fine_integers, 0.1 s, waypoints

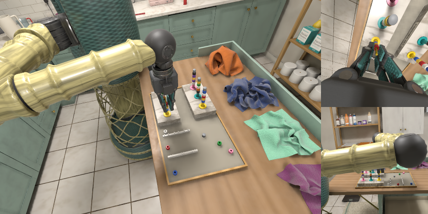R 554 88 937, 0 0 -100, 18 98 0, 13. Camera 933 -65 1383, -63 21 -75, 43 90 -11
55446,8774,93708,2815,31263,-29,1311

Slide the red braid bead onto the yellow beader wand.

55447,8780,93308,2931,31216,94,2129
